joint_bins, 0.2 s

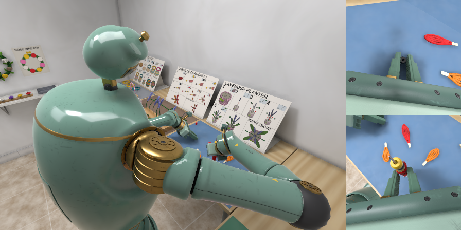R joints 82 53 -95 123 -138 53 10, 461 -112 101, 35 49 -80, 82 -57 1, 19. L joints 24 20 -29 103 43 -72 22, 553 115 15, 61 -36 -71, -51 -86 0, 14. Torso joints 295. Base. Camera -70 -494 688, 52 68 -51, 79 -61 -2

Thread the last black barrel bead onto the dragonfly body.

128 128 128 128 128 128 128 1 135 131 128 141 144 108 133 0 128 128 128 128
